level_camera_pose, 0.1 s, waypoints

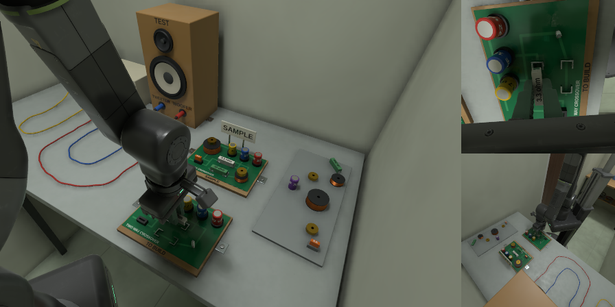R -94 462 321, 0 99 12, -47 10 -88, 11. Base. Camera 1310, 3 66 75, 100 -5 0
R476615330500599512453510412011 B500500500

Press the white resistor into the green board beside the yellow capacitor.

R476616330500599512453510412000
